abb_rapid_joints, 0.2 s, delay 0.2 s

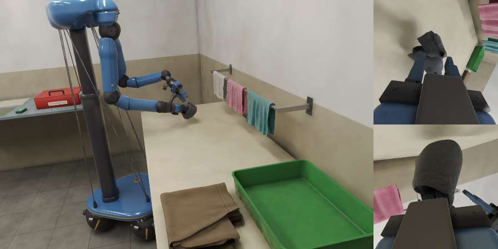R joints -15 -14 87 86 -10 89, 507 -63 118, 86 41 -29, -43 90 -2, 7. L joints -15 -3 104 29 -63 35, 508 -1 177, 45 -57 -68, 22 -67 71, 44. Torso joints 787. Base. Camera 159 -1850 702, 17 92 -36, 97 -21 -7
T_ROB_R: MoveAbsJ [-14.7,-14.0,87.3,86.2,-10.1,89.4], vmax, fine, tool0;
T_ROB_R: g_MoveTo 7.0;
T_ROB_L: MoveAbsJ [-15.3,-2.7,103.6,28.7,-63.3,35.3], vmax, fine, tool0;
T_ROB_L: g_MoveTo 44.4;
Set_torso [786.9];
Set_base [0.0,0.0,0.0];

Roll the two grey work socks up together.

T_ROB_R: MoveAbsJ [-14.7,-13.9,87.3,86.0,-10.2,89.6], vmax, fine, tool0;
T_ROB_R: g_MoveTo 1.5;
T_ROB_L: MoveAbsJ [-16.5,-0.4,105.9,23.1,-72.7,40.3], vmax, fine, tool0;
T_ROB_L: g_MoveTo 61.4;
